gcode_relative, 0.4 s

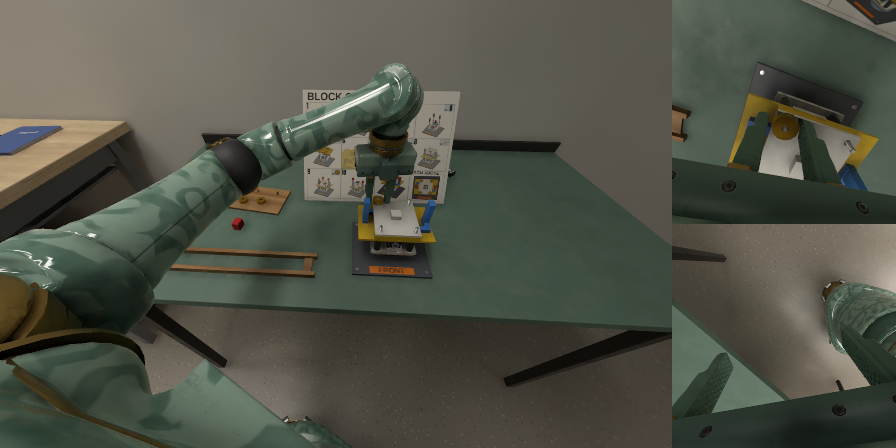R 387 -350 197, 1 0 -100, -100 5 -1, 110. L 582 146 120, 0 0 -100, 54 -84 0, 31. Base. Head 29 46. Camera 184 38 446, 61 33 -72, 48 -88 0

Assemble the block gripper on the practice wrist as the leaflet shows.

T2 G91 G1 X-8.0 Y43.9 Z28.0 A-0.2 B0.3 C2.6 S38.5
